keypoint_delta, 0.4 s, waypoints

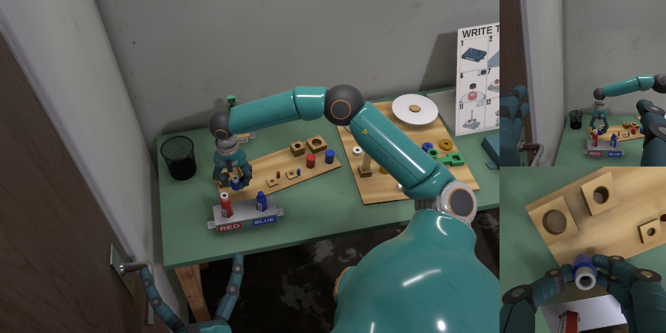R -102 1001 777, 4 100 0, 100 -4 5, 20, tips 0 -19 145, 12 19 146, -12 17 147. L -129 640 320, -18 -11 98, 98 3 19, 126, tips 0 75 145, 12 -74 147, -12 -74 147. Base. Camera 1068, -5 77 64, 100 6 0

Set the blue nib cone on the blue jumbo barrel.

R500495500514499500485500501t500508497i500494498m500493498 L500500500 B500500500
